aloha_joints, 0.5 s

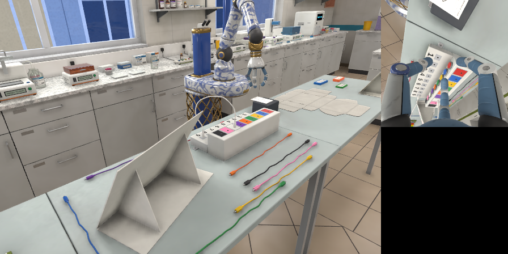R joints -18 15 -45 121 17 42 -34, 432 -150 210, 13 -5 -99, 99 -6 13, 54, tips 0 -35 147, 30 18 146, -30 18 146. Torso joints 582. Base. Camera 1213 -1289 593, -70 58 -42, 66 75 -4
[-0.318, 0.260, -0.790, 2.104, 0.293, 0.733, -0.587, 0.38, 0.000, -0.035, 0.147, 0.030, 0.018, 0.146, -0.030, 0.018, 0.146, 0.582, 0.000, 0.000, 0.000]

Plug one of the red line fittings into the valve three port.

[-0.080, 0.363, -0.877, 2.141, 0.642, 0.659, -0.296, 0.39, 0.000, -0.036, 0.147, 0.031, 0.018, 0.146, -0.030, 0.018, 0.146, 0.583, 0.000, 0.000, 0.000]
